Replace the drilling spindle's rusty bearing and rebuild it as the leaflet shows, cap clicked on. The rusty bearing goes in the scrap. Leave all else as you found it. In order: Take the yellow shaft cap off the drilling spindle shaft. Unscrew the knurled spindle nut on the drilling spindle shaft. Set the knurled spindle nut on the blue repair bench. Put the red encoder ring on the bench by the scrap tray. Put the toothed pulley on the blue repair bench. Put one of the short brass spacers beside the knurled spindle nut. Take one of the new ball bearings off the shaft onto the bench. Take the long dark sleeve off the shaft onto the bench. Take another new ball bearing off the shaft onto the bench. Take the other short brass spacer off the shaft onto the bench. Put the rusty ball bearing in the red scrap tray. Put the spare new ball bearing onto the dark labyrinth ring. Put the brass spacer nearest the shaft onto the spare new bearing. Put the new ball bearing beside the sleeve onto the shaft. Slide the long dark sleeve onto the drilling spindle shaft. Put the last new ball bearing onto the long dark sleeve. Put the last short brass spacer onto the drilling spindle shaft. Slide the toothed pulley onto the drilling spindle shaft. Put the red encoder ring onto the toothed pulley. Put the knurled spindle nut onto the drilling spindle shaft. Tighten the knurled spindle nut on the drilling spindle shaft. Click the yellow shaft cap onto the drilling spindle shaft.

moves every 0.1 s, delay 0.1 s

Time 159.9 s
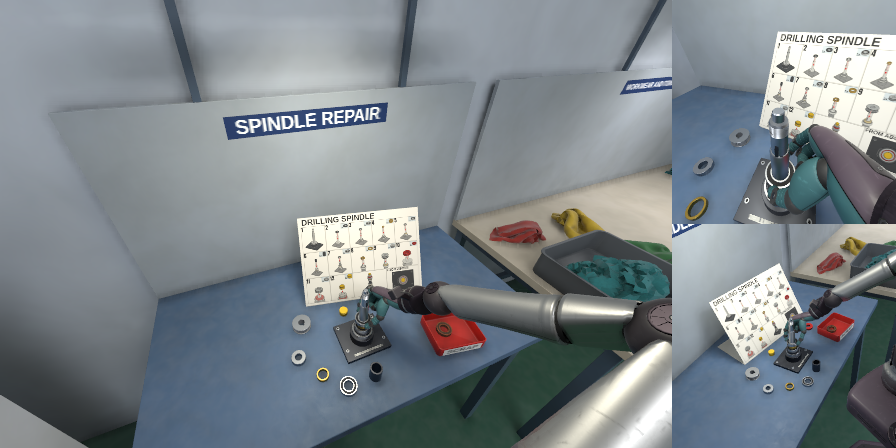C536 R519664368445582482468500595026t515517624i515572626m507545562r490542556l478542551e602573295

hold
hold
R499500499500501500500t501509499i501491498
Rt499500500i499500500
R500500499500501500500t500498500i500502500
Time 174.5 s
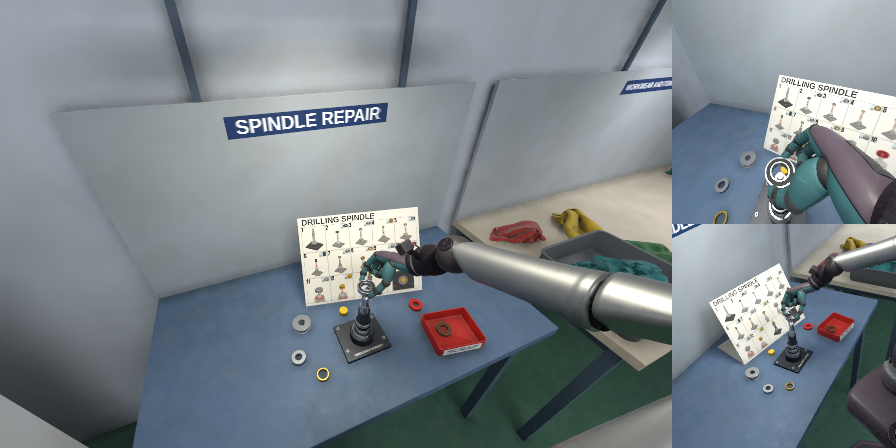C536 R519631368446582481467500594026t515517624i515572625m506545563r490543556l478542551e592553279

R500534499
R500537499500500500500
R500536499
R500530499
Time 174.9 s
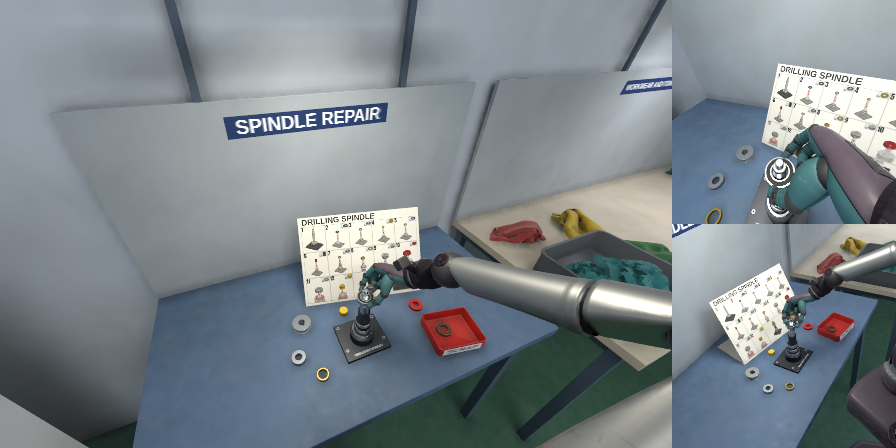C536 R520642368446582482468500595026t515517624i515572625m506545563r490543556l478542551e596559285

R500523499
R500513499
hold
hold
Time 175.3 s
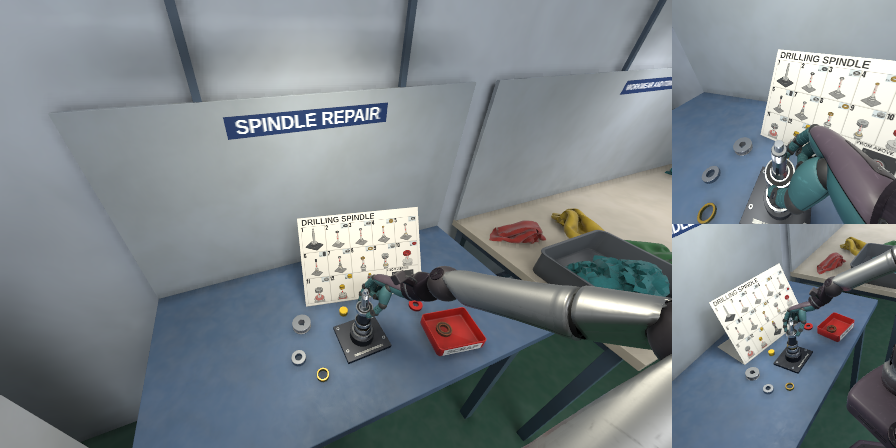C536 R519652368446582481468500595026t515517624i515572625m506545563r490543556l478542551e599564289

hold
R500500499500499500500t500509499i501491499
Rt499500500i500499500
Rt500498500i500502500
R500499499t500496500i500504500
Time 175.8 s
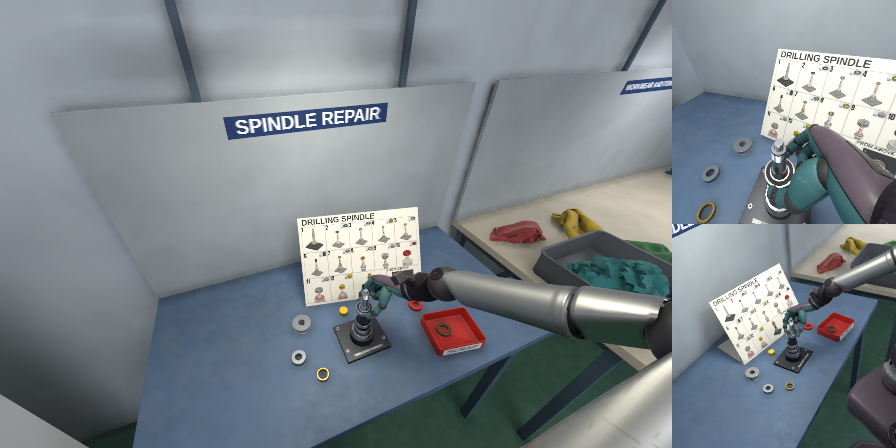C536 R520652369446582481467500594027t516516624i515573625m506545563r490543556l478542551e599565289

R504495500t500492500i500510500m500499503r500499502l500499501
R510490502m500500506r500497503l501497503
R520490506t499497500m500500506r500498506l500499504
R527492506m500500506r500499504l500499503
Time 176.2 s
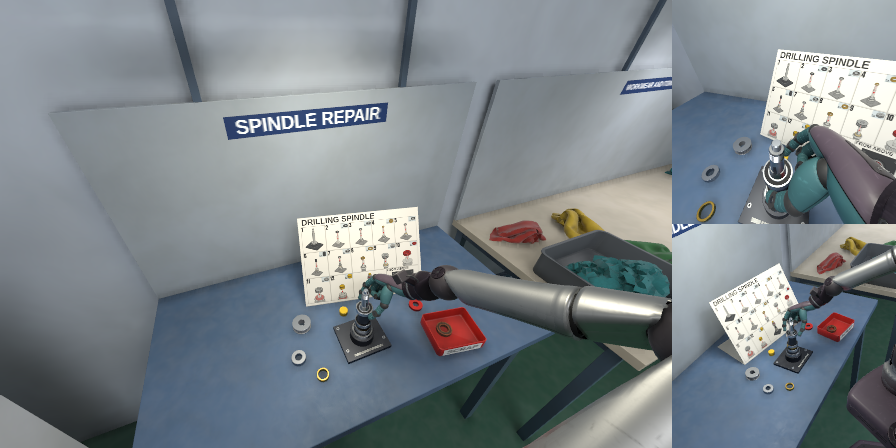C536 R521650369446582481467500594038t515509624i515582625m506544566r490542557l478541552e599564288

R527494497500498500500t500502500m500499505r500500503l501499506
R522494483500497500500m500499504r500500502
R513494465500495500500t500501500m500500503r500500502
R505495452500494500500r500500502
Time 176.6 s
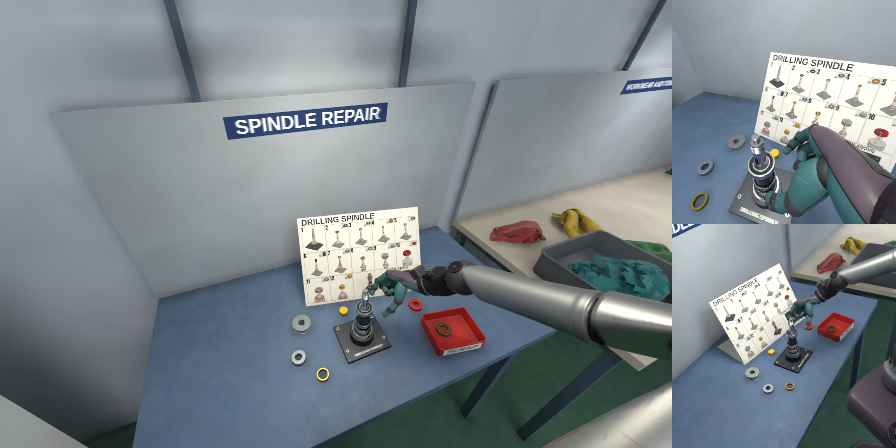C536 R530648368446582480465500594038t515510624i515584625m506543573r490540562l479539558e602565283

R497497444500493500500r500500502
R490502442500492500500r500500502
R481510446500491500500r500500502
R472518453500491500500
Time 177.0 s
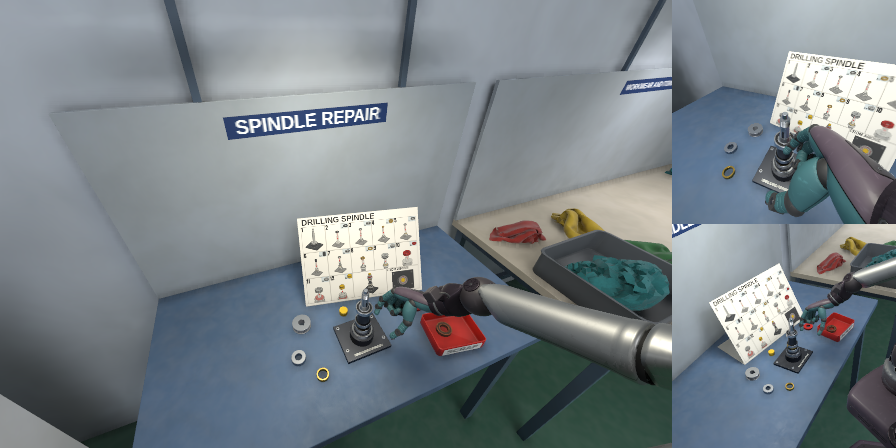C536 R531647353448582477459500591038t515510624i515584625m506544574r490540564l479539559e604562270

R463527467499491500500
R457533480499492500500
R454537493500492500500
R453539502500493500500
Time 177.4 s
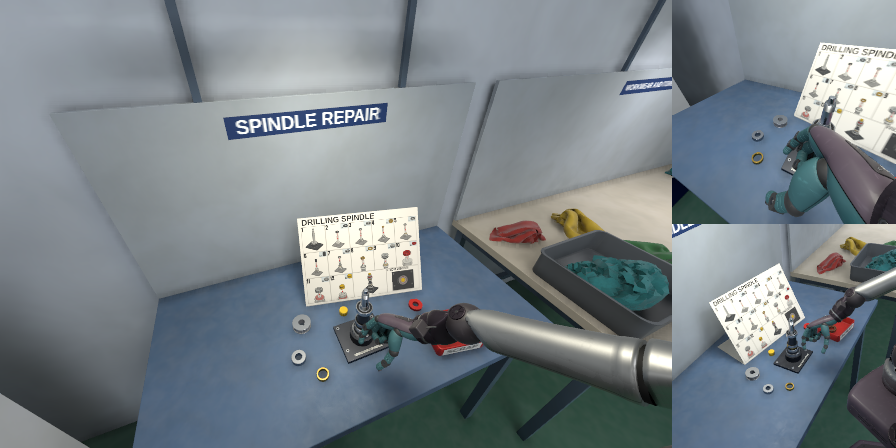C535 R520654337451582471449500586038t515510624i515584625m506544574r490540566l479539559e606565274

R453540507500494500500
R454539509500495500500
R459537508501495500500
R465533507501496500500
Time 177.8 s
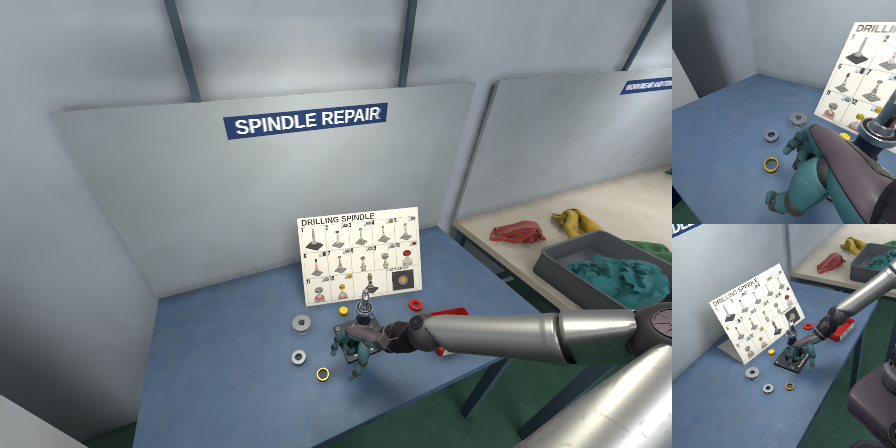C536 R502670338453582466441500581038t515510624i515584625m506544574r490540566l479539559e602575298

R476528505
R485522503
R493513501
R497505500500500499500
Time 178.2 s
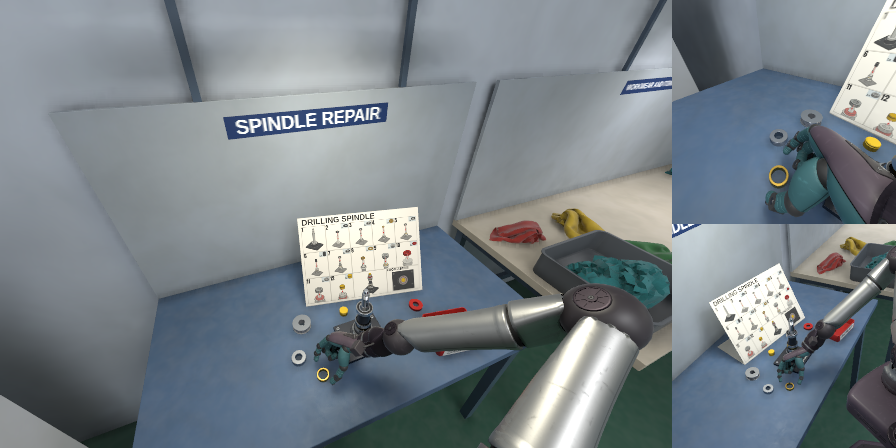C536 R492681340455582464438500579038t515510624i515584625m506544574r490540566l479539559e597585312

hold
hold
hold
R501506498t500504500i500495500
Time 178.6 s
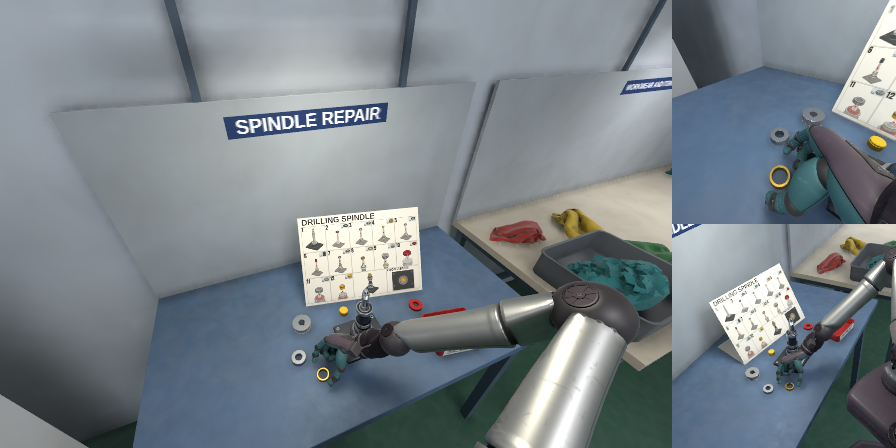C536 R491682341455582464438501579038t515510624i515584625m506544574r490540566l479539559e596585313

R501512498501500501500
R500511498t500504500i500495500
Rt500504500i500495500
R500501499i500495500
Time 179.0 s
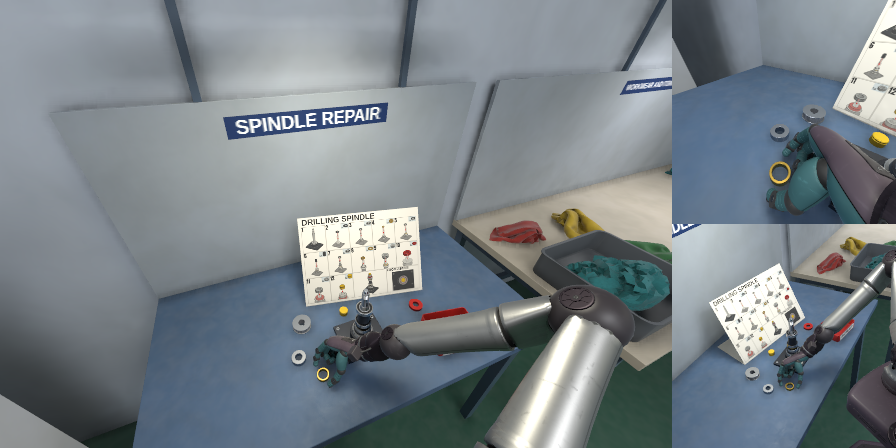C536 R491686340455582465438500579033t515514624i515579625m506544574r490540566l479539559e597589314

Rt500504500i501495500
Rt499504500i500495500
R500500499500500500500t499504500i500495500
Rt499505500i500495500
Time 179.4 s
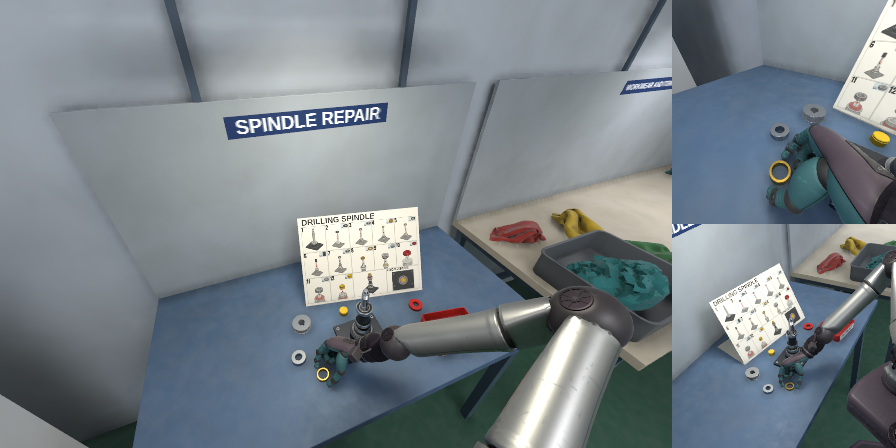C536 R491686340455582465438500579027t516516625i515574625m506544574r490540566l479539559e597589315

Rt499505500i500495500
Rt499505500i500494500
Rt499505500i500494500
Rt499505500i500497500
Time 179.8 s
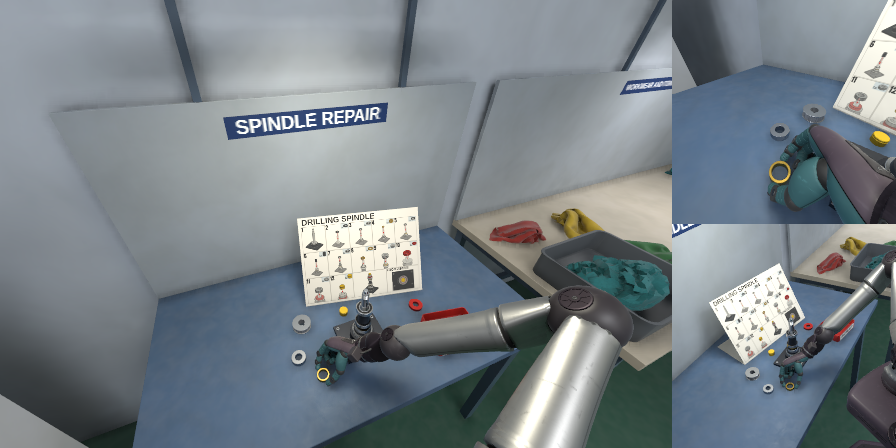C536 R491686340455582465438500579020t516521625i515568626m506544574r490540566l479539559e597589315

Rt499505499i500495499
Rt500512497i502489496m500500497r500500498l500501498
Rt500518495i502482494r500500497
Rt500515496i502485495m500500497l501500497
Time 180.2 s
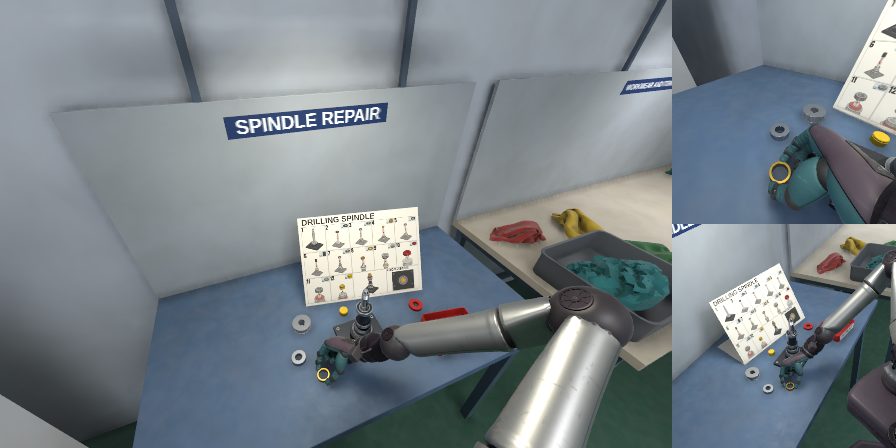C536 R491686340455582465438500579017t516522625i516566625m506544573r490540565l479539558e597589314

R500498499t500510498i501492498m500500497r500500497l501500497
R500490499t499508499i501494499m500500497r500500497
R501478500t500508499m500500497l500500498
R502462501m500500497r500500497l500500498
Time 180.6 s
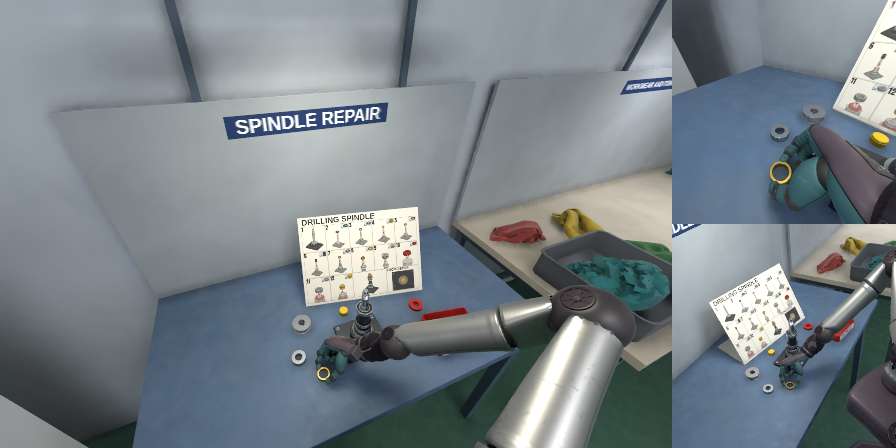C536 R491684340455582465438500579017t515523624i515567625m506544569r490540561l479539555e597588314

R504450503500501500500i501492498m500500497l500500498
R505441504500502500500
R506437504500502500500t501507499m500500497r500501498l500501499
R506436505500502500500t501509498i501490498l500501499
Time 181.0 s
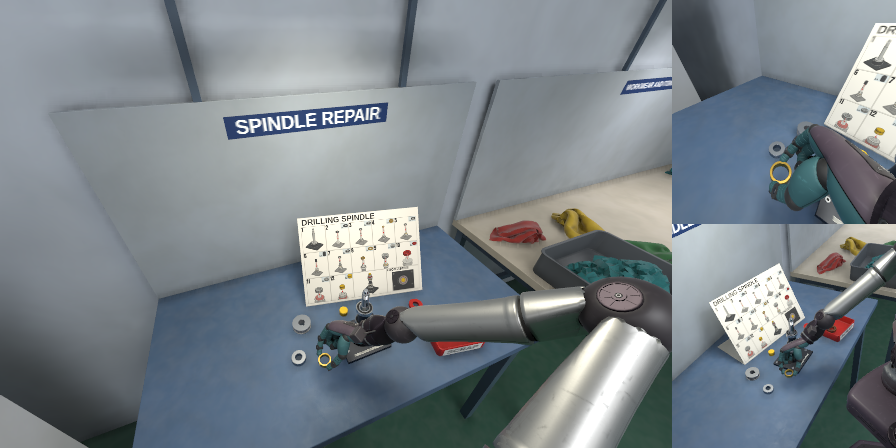C536 R492666342454582466440500580017t515523625i515567625m507544566r490540559l479539553e596574305

R507436506499502500500t501511497i501489497m500501498
R510436508499503501500t501513497i502487497r499501499l500501499
R514438512499505501500t501515497i502486496m500501499
R522445519500507501500t502516496i503484495l500501499
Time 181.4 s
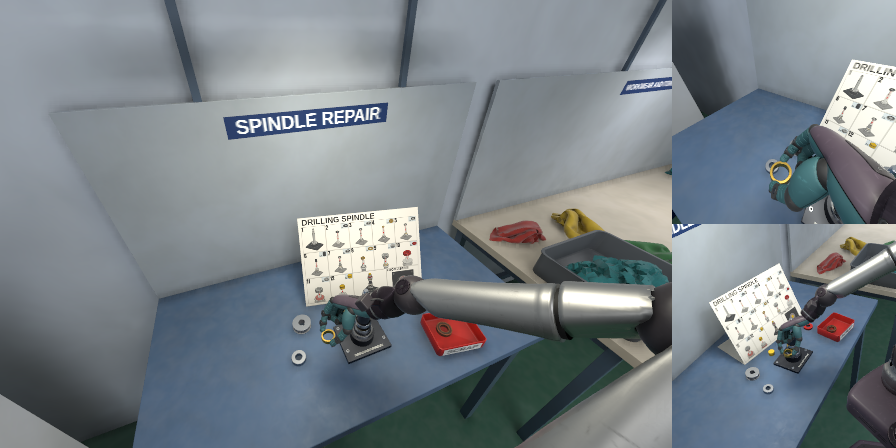C536 R495643345453582467442500582017t516523624i515566625m507545563r490541557l478541552e592558290

R530453527500510500500t501517496i502483495r500501499
R538466534500512500500
R542478539500514501500t501514497i502486496r500501499
R542492538500514501500t501509499i502491498r500501499
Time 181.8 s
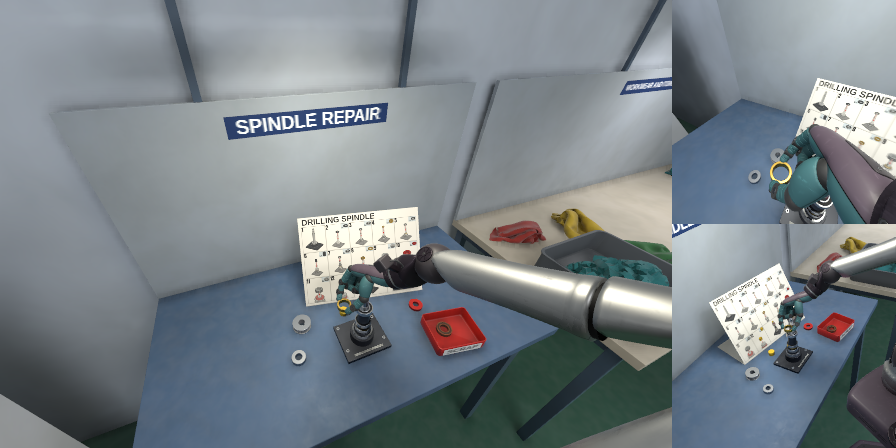C536 R506627355450582473453500588017t516523624i515566625m507545563r490542556l478542551e590551277

R538501534500513500500t500507499i501493498
R528508524500509500500
R517511515500506500500t501509498i501492498
R508509507t501508498i501493498r500500501
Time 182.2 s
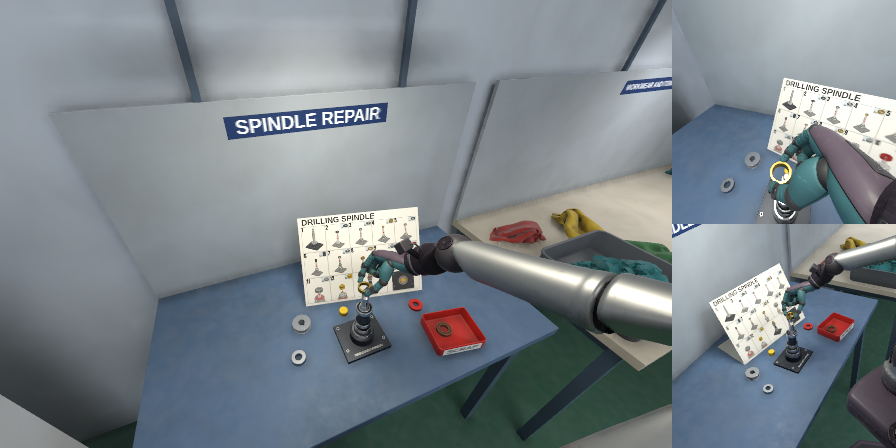C536 R518628367446582481466500594018t516522625i515566625m507545563r490543556l478542551e591552277

hold
Rm500500501
hold
hold
R499507499
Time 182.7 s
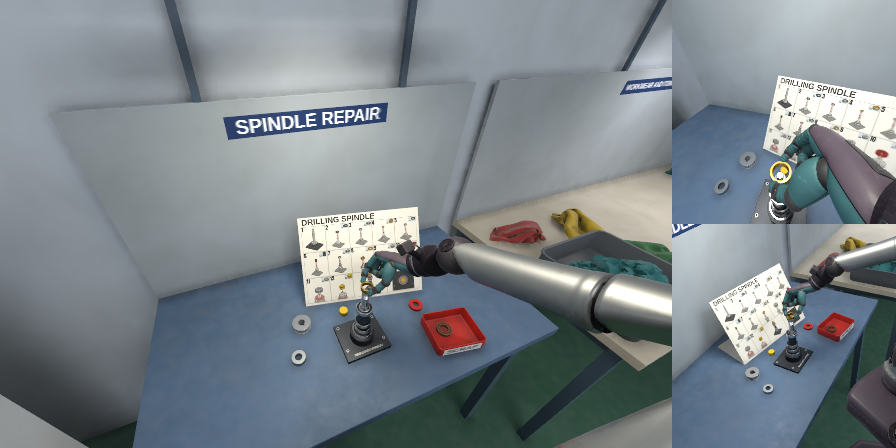C536 R520630368445582482468500595018t516523624i515567625m507545564r490543557l478542551e592553279

R498515498500500499500
R499525498
R499530499
R500533499
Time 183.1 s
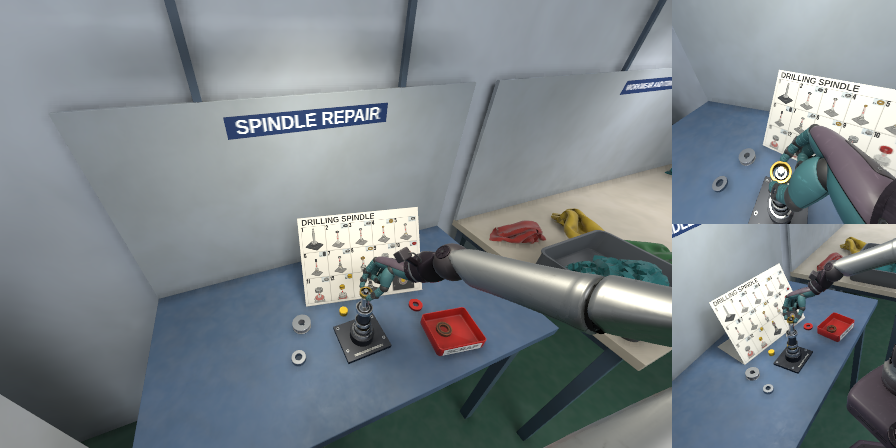C536 R519636368446582481468500595018t516523624i515567625m507545564r490543557l478542551e593555281

R500532499
R500526498
R500519498
R500510499
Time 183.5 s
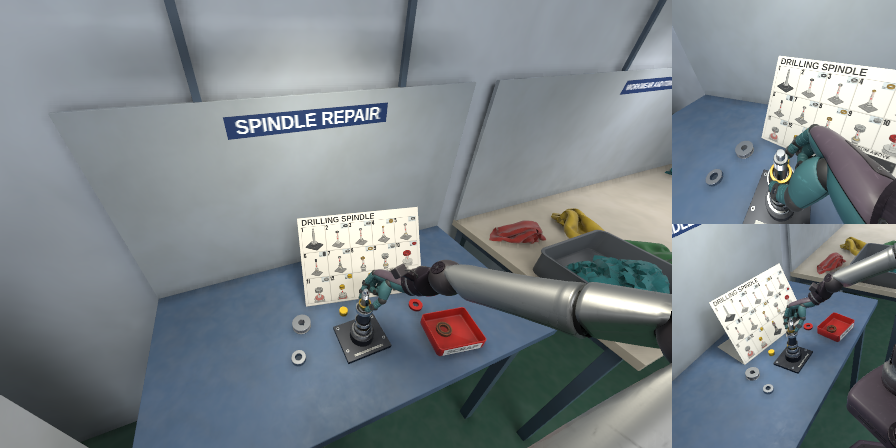C536 R519647368446582481468500595018t516523624i515567625m507545564r490543557l478542551e596561286

hold
hold
Rt500506499i501493499
R500501499500499500500t500502500i500498500
Rt500499500i500501500
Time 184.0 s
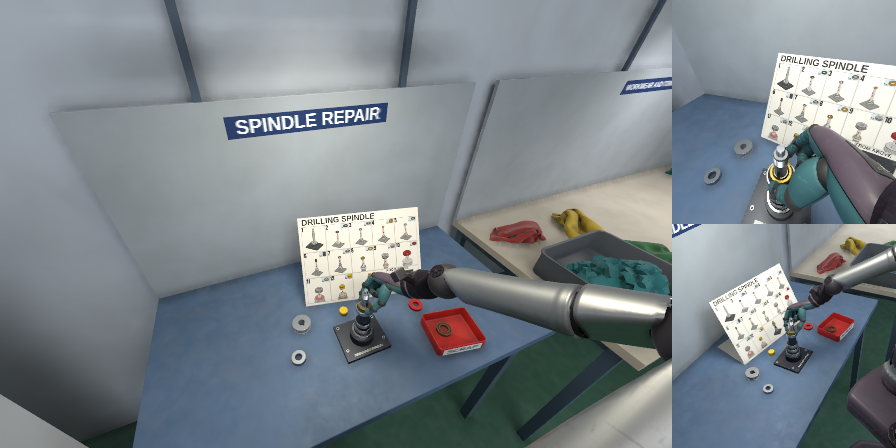C536 R519649368446582482468500595018t516523624i515567625m507545564r490543557l478542551e597562288

R501500499t500497500i500504500
R505496500t500495500i500506500
R511491503t499487500i499517500m500499505r500500503l500500503
R520490507t499491500m500498507r500498506l500499503
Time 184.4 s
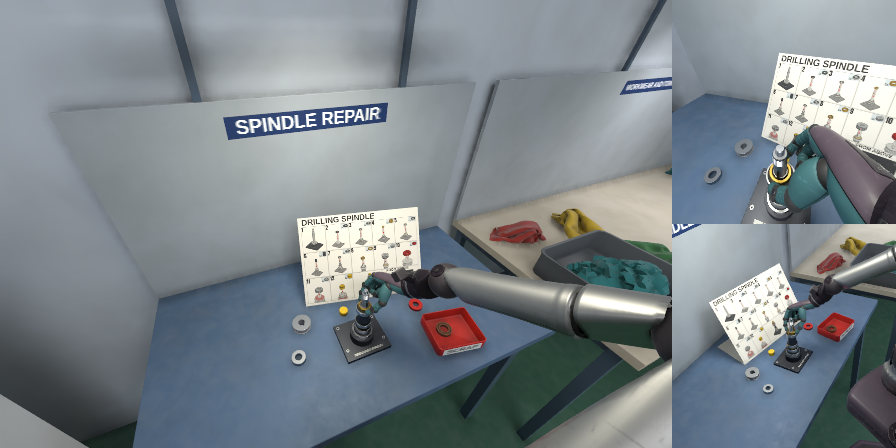C536 R519649368446582481467500594021t516521624i516568625m507545564r490543557l478542551e598563288

R527491511500499499500i500509500m500499508r500499504l501498506
R522494515500495498500m500500505r500497504
R511494519501491497500m500500503r500498503l500500503
R495493524502486496500m500500502r500499503l500500502
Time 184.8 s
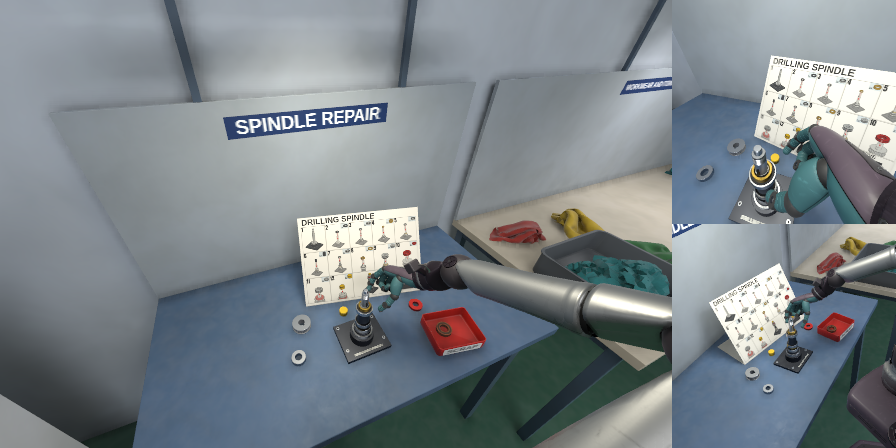C536 R528646372447583480465500594037t515511624i515583625m507544572r490541562l479540557e599563286

R485491528503482494500r500500502l500500502
R478491530504480494500l501499502
R475491530504479494500r500500501
R474491530505479494500
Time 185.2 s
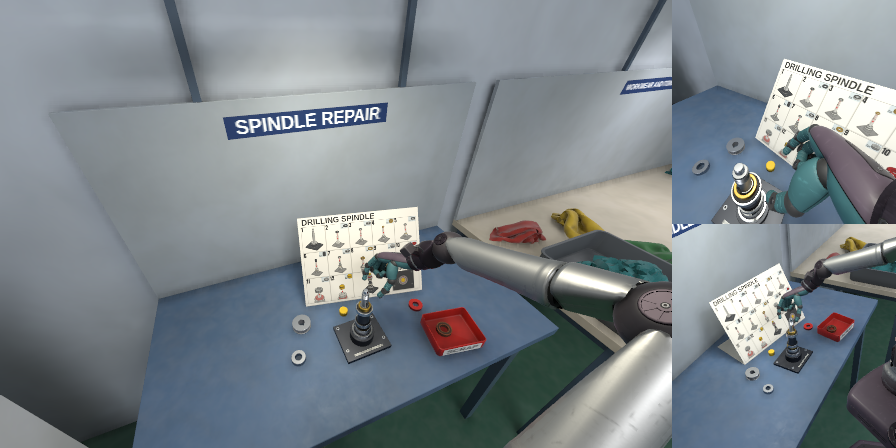C536 R524643381457586473447500585037t515511624i515583625m507543574r490540565l479539559e595567298

R475491530506479494500
R475492529506479494500
R474493527506479495500
R474495522506479495500
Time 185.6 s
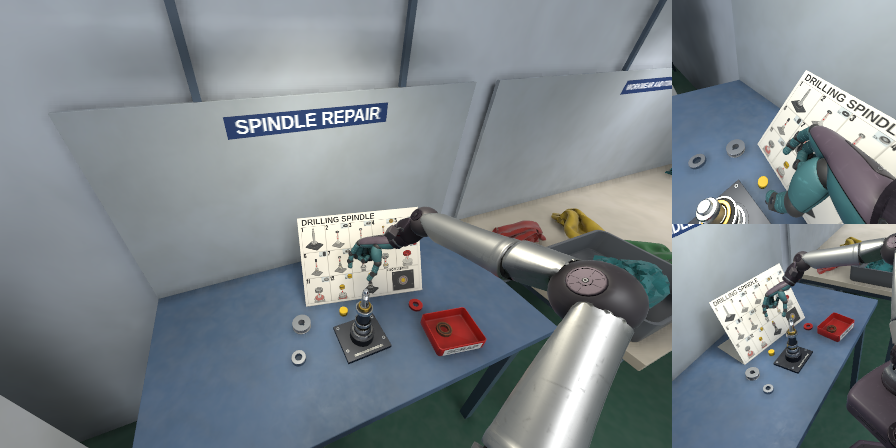C536 R517641391470590469429500570037t515511624i515583625m507544574r490540566l479539560e586573313

R474498517507479496500
R474502511507479496500
R473505506507479497500
R473509500507479497500
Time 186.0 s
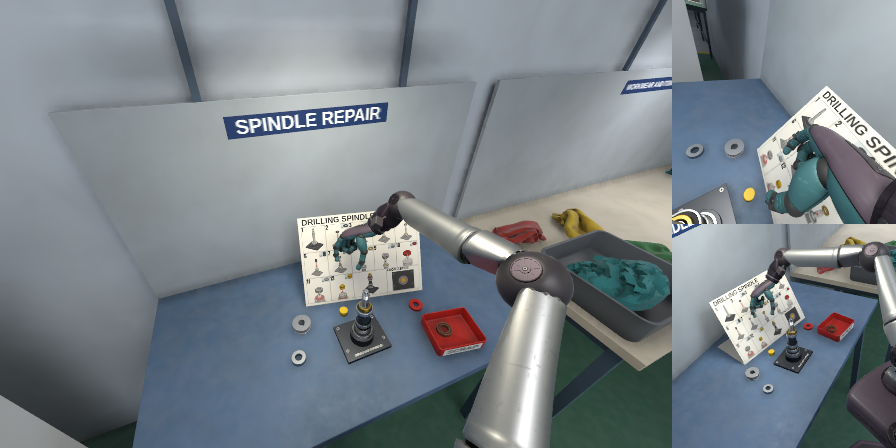C536 R507640400485594471411500546037t515511624i515583625m507544574r490540566l479539560e576580324

R472511495508479498500
R472515489508479498500
R472518485508479499500
R472522479508479499500
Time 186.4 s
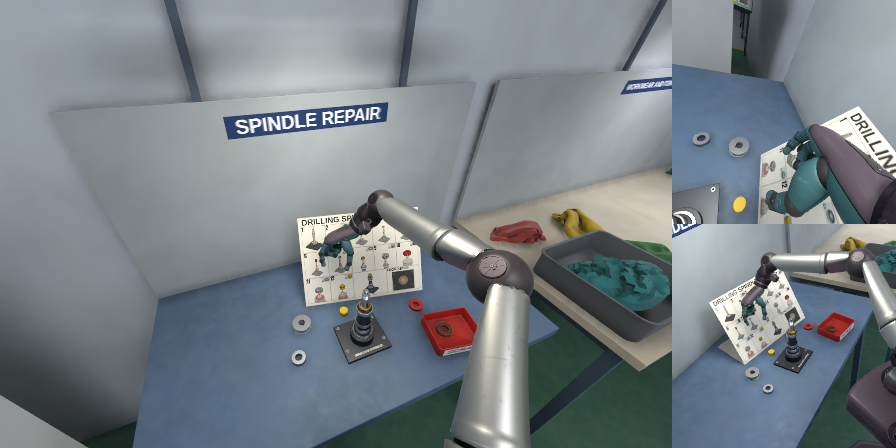C536 R499643399494597476403500524037t515511624i515583625m507544574r490540566l479539560e568584330

R472524475508479500500
R472525473508479500500
R472525472507479501500
R472526472507479501500
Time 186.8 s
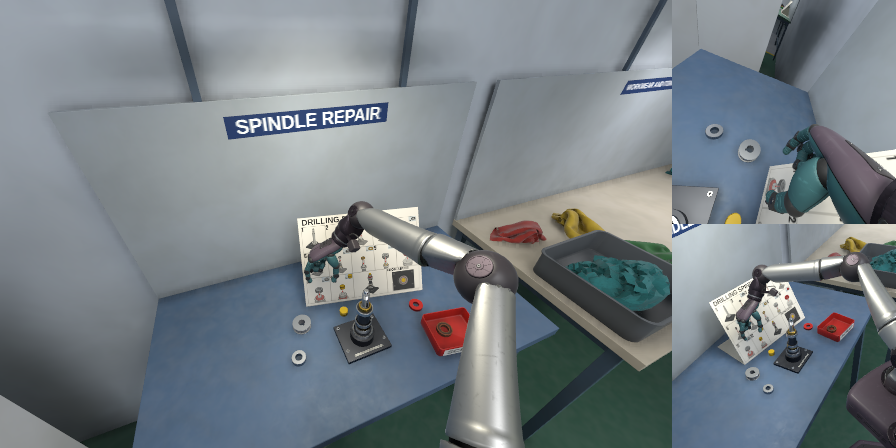C536 R487653392501599486400500495037t515511624i515583625m507544574r490540566l479539560e564586333

R473525472507479502500
R475524474507481502500
R478521476506483502500
R484516481505487502500
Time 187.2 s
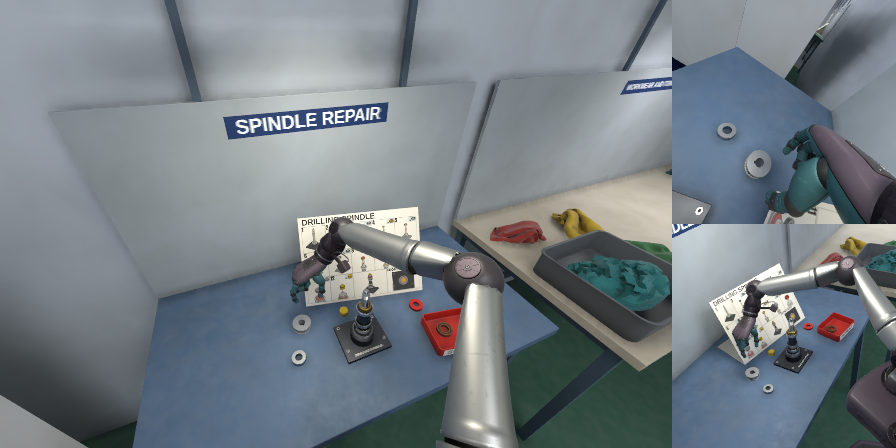C536 R477662382502600495405500469037t515511624i515583625m507544574r490540566l479539560e561590335

R488511486504490502500
R494506492
hold
hold
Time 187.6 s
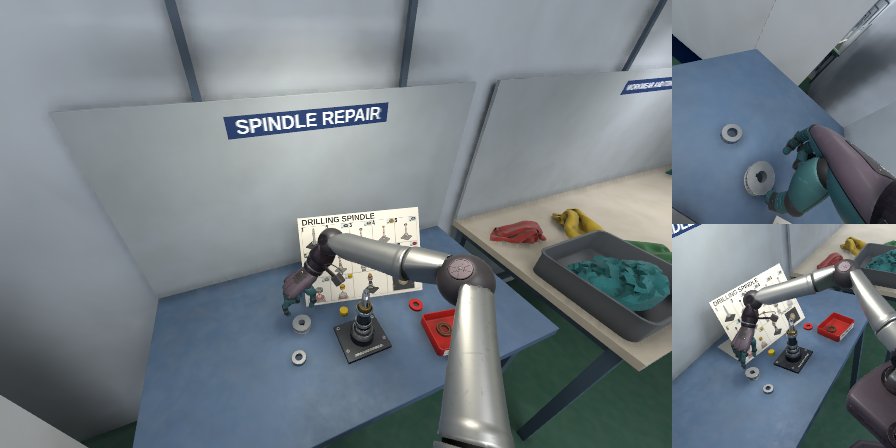C536 R472667377500600500410500456037t515511624i515583625m507544574r490540566l479539560e559592336

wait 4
R502499499
hold
hold
hold
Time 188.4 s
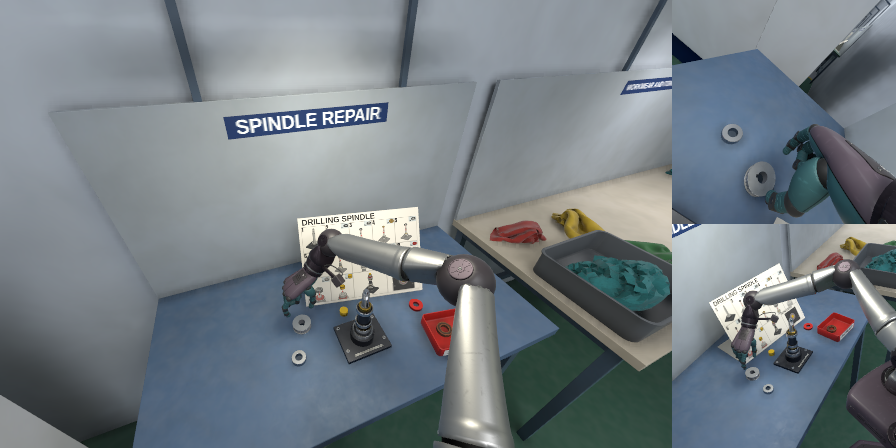C536 R472667377500600500410500456037t515511624i515583625m507544574r490540566l479539560e559592336

hold
Rt500498501i501503501m499500505
Rt500491501i503510501m499504522
Rt500483500i505518500m498527543
Rt500480498i506518498m500552545
Ri506512498m499553529
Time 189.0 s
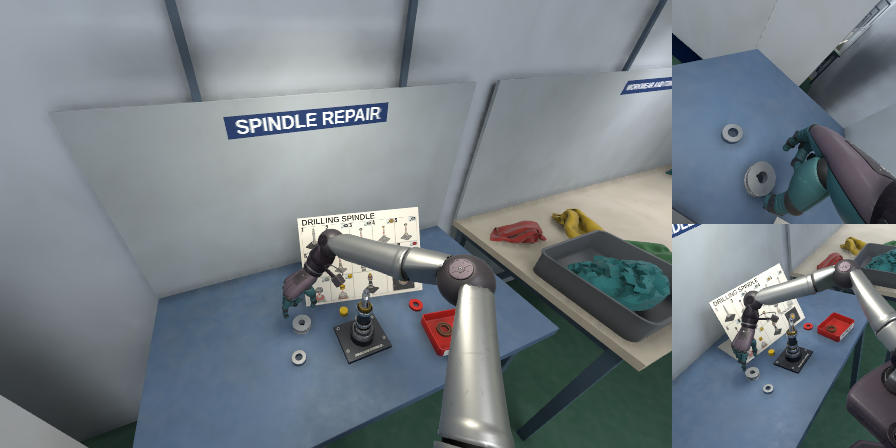C536 R472667377500600500410500456053t515502625i518593626m505547597r490540566l479539560e559592336

Rm502538509
Ri502502500m501519500
hold
hold
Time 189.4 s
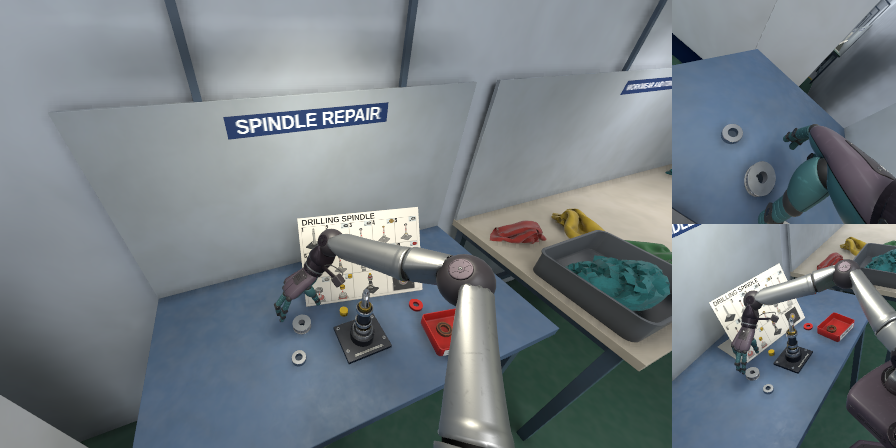C536 R472667377500600500410500456096t515488623i524605624m505603626r490540566l479539560e559592336

hold
hold
R501500499t500502501i500498501m501499500
R501507499t500510502i500495501m501488500
R501515499
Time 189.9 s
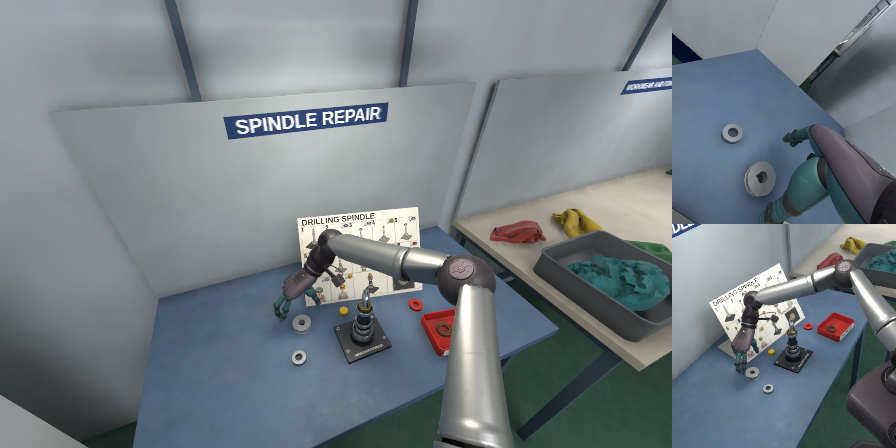C536 R472668377500600500410500456096t515489623i524604625m506606625r490540566l479539560e559592336

R500522499t500507501i500495500m500495500e500516505
R500523499t500503500i500496500m500498500
R501522499i500496500
R501520499i500500501m500498500
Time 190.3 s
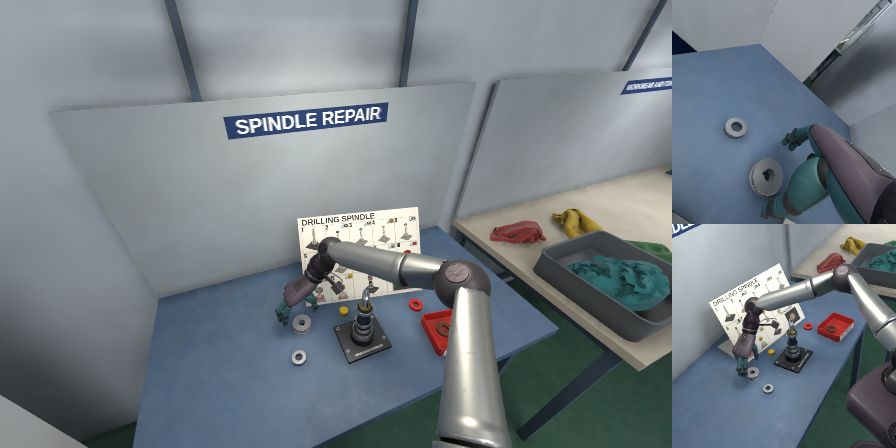C536 R472675377500600500410500456083t515498625i524597626m507597625r490540566l479539560e559596337

R501513499t500507501i500497501m500495500r500501499l500500498
Rt500502500i500499500m500498500r500501500l500500499
Rt500508501i500495500m500496500r500501498l500500498
Rt500513500i500493500m500494500r500500497l500500497
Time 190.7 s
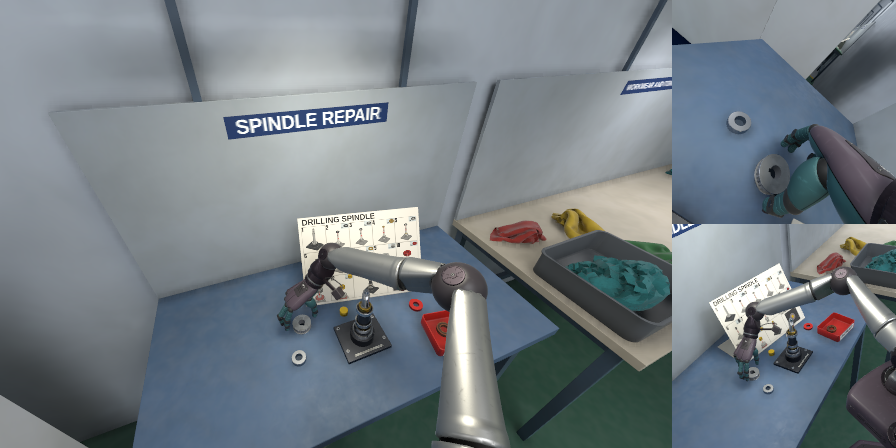C536 R472680377500600500410500456076t515502625i523594626m507593625r490540565l479539558e559599338

Rt500496499i500501499m500502500r500500501l500500501
R501500498t500497499i500500499m500495500
R501505498t500497499i500500499m500495500
R501511498t500502500i500496500m500495500
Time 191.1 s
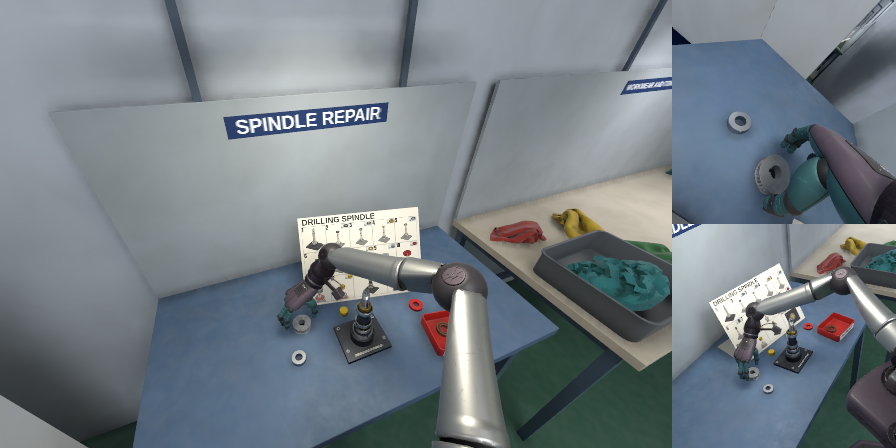C536 R472680377500600500410500456072t515504625i524592626m507589626r490540565l479539559e559599338

R501514499t500503500i500495500m500495500
R501513499t500503500i500495500m500495500
R501508500500499500500i500496500m500495500
Rt500503500i500495500m500495500
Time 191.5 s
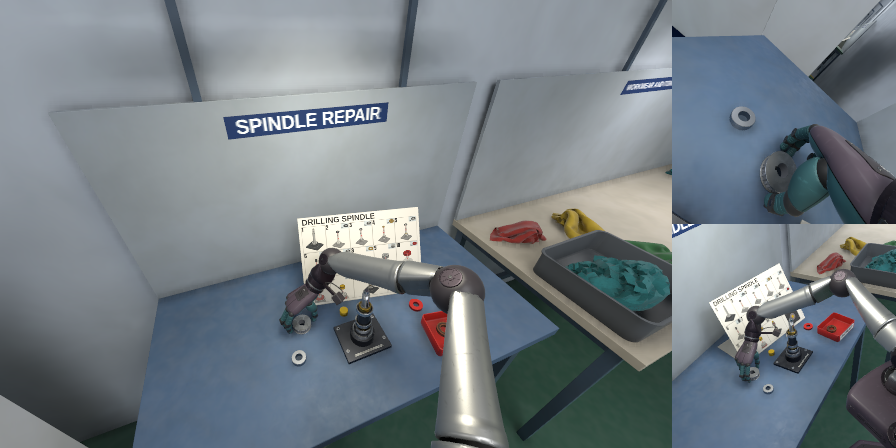C536 R473685377500600500410500456062t515507625i523586625m507582626r490541566l479539559e559602339

Rt500503500i500495500m500495500
Rt500503500i500495500m500494500
Rt500503500i500495500m500500499
Rt500499500i500495500
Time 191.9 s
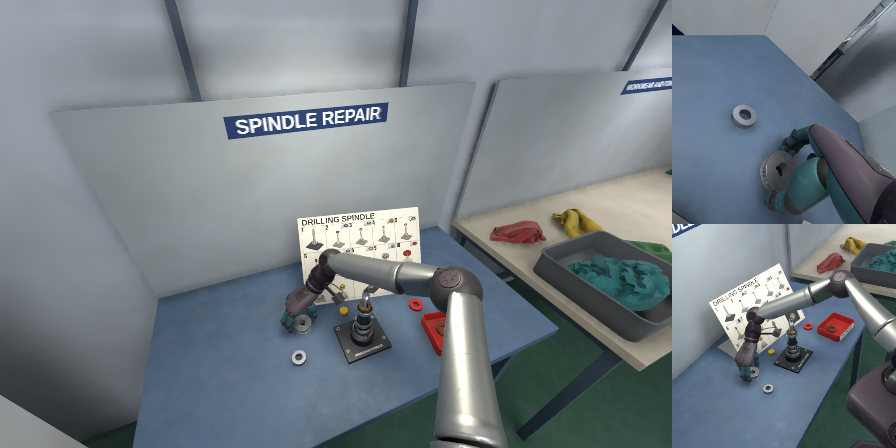C536 R473685377500600500410500456054t515510625i523581625m507578626r490541566l479539559e559603339

Ri500495500
Ri500495500
Rt500509499m500496499r500500499
Rt501520498i499493499m500491499r500500497l500500498
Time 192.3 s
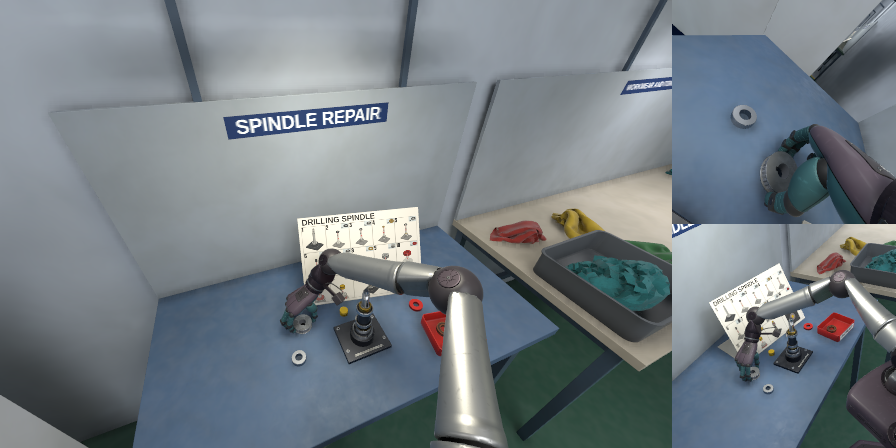C536 R473685377500600500410500456054t515508625i524576626m507579625r490541566l479539559e559602339

Rt502529496i499489498m499488498l501500497
Rt502526496r500500497
Rt502528495i499485497m499486497r500500497l501501497
hold
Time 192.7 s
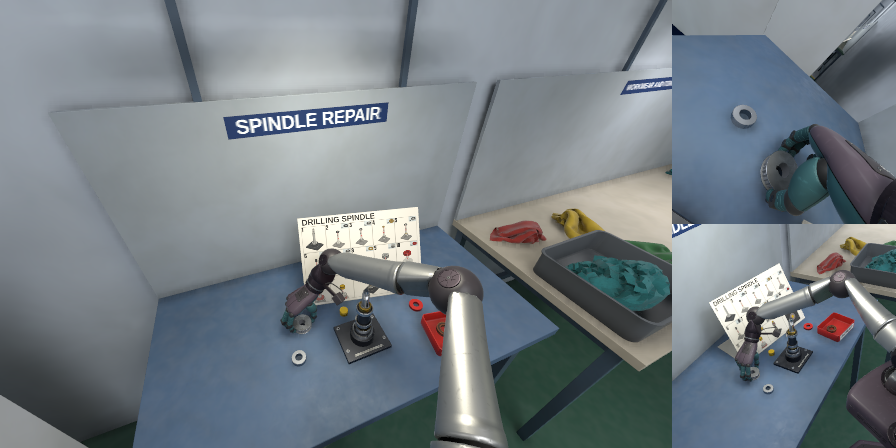C536 R473685377500600500410500456049t515512625i524576626m506577625r490541563l479539557e559602339

Rr500500497l500500498
R501498499r500500497l500500498
R502490498500501500500
R505479498r500501497l500501498
R512465496500502500500
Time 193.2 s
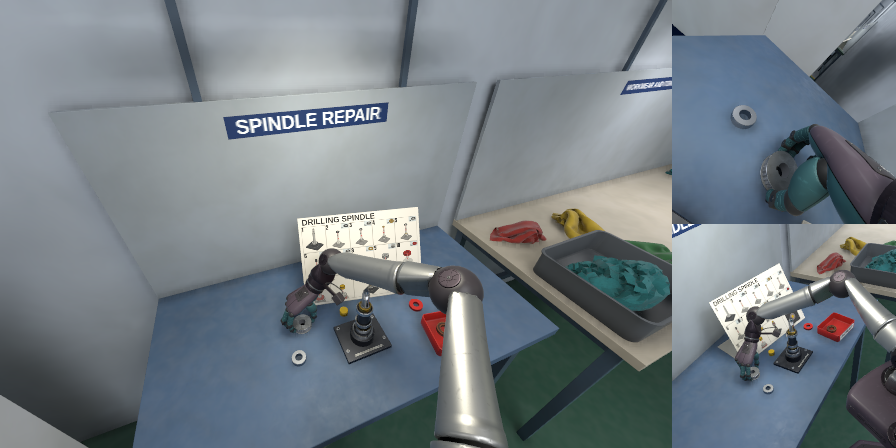C536 R473685377500600500410500456049t515512625i524576626m506576625r491540559l479540553e559602339

R521455495500504500500
R528449493500505500500m500487496r499501499l500501499
R533447492500506500500
R535447492500506500500e530468475
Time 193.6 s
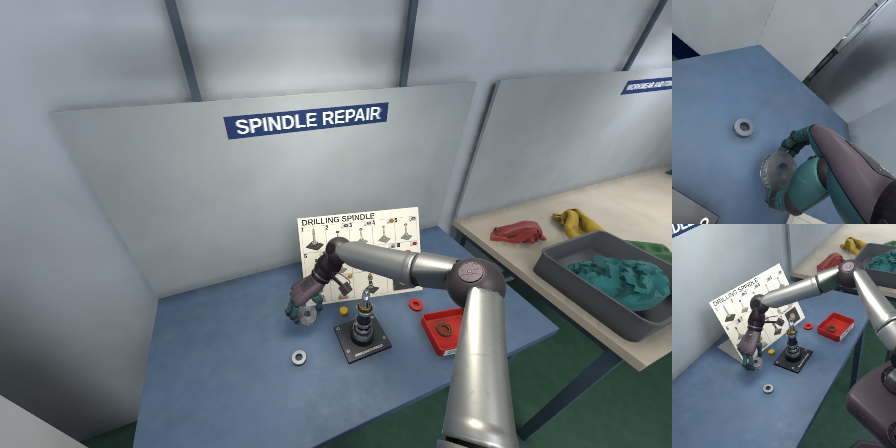C536 R479671376500600500409500460049t515512625i524576626m506576625r490541557l479541552e565592334

R535447492500507500500e529469473
R535446492499507500500
R535446491499507500500
R536447491499507500500
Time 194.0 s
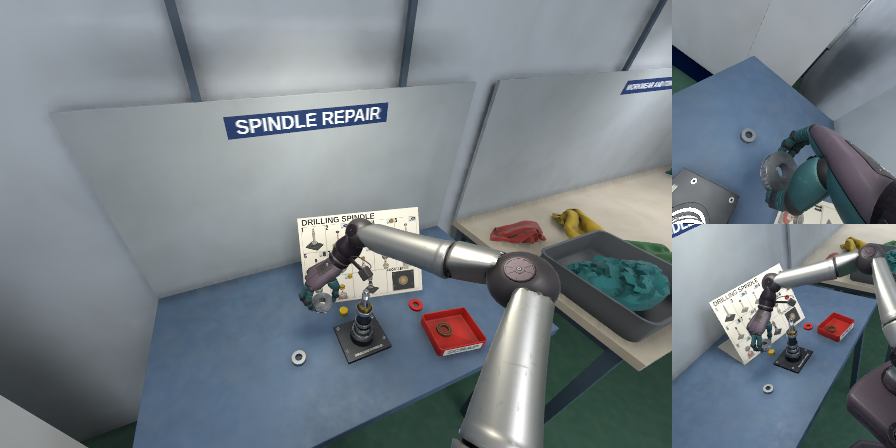C536 R491652373500600500405500467049t516512625i524576626m506576625r490542556l478541551e576580324

R537449491500507500500
R540453491500507500500
R542458490500507500500
R541471490499507500500
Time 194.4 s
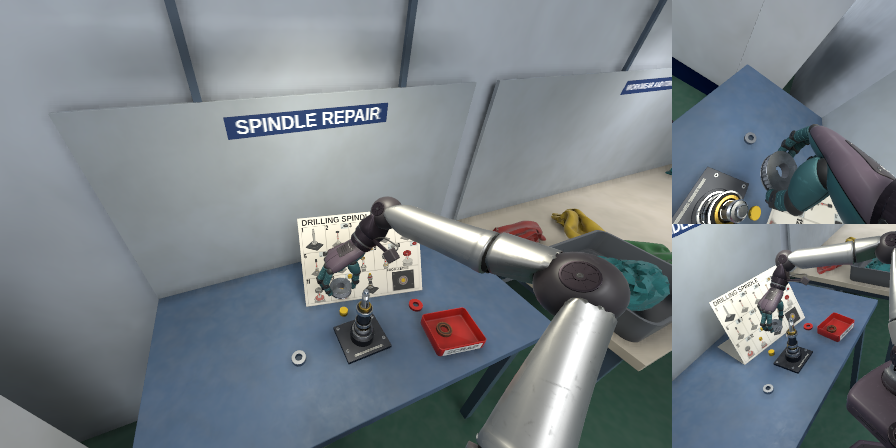C536 R504633370500600500403500476049t515512625i524576626m506576625r490542556l478541551e584569312

R538486491499507499500
R527501493499505499500
R516510495500503500500
R506509498
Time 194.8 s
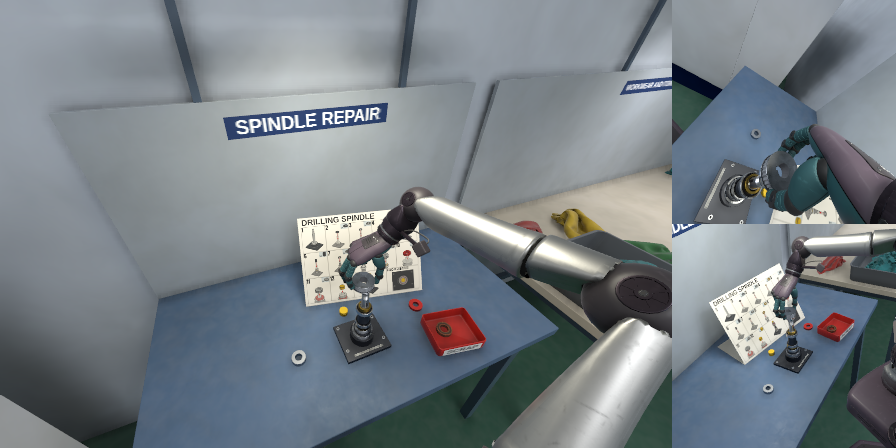C536 R517627368500600500401500484049t515512625i524576626m506576625r490542556l478541551e590564301

R502505499
hold
hold
hold
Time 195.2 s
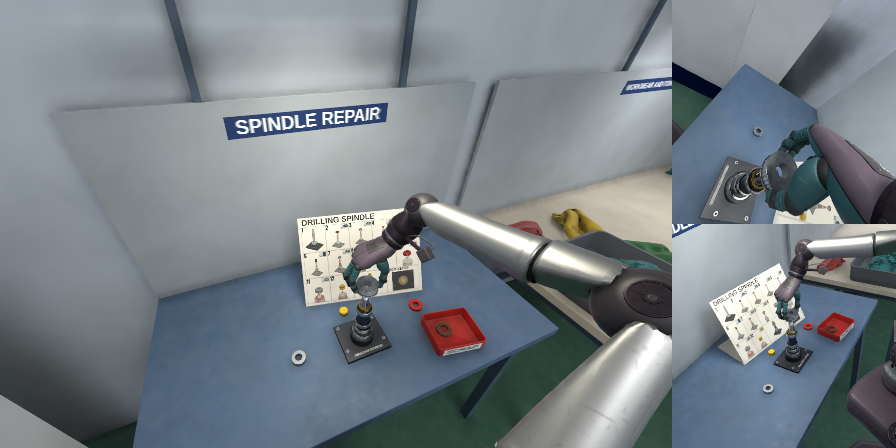C536 R519629367500600500401500485049t515512625i524576626m506576625r490542556l478541551e591565300

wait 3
R499500499
hold
hold
R500499498
hold
hold
